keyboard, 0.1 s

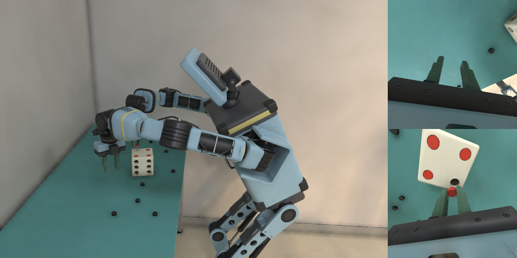R -248 656 1346, -1 100 0, -75 -1 -66, 19. L -303 643 1088, 1 100 0, 78 -1 62, 36. Base. Camera 786, 2 39 92, 100 -5 0

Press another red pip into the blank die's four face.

R> d1 s4 x9
